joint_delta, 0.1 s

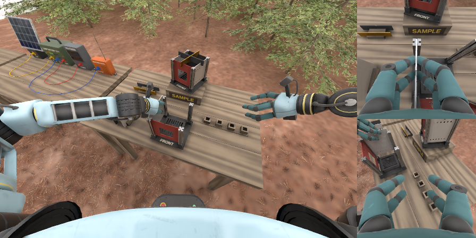R joints 62 104 -64 129 -63 39 -121, 446 -281 256, 54 54 -64, 71 -71 0, 46, tips 19 -31 131, 19 31 131, -19 31 131, -19 -30 131. L joints 85 52 -97 125 -140 60 -22, 523 104 174, 67 -23 -71, -33 -94 -1, 0, tips 18 5 130, 19 -6 130, -19 -6 131, -19 5 130. Torso joints 705. Base. Camera 127 0 596, 60 1 -80, 1 -100 0

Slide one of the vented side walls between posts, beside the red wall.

R500501500500501499499501t500499500i500500500m500500500r500500500 L478498489494467489512500t500476485i500535472m500536471r500466474 B500500500
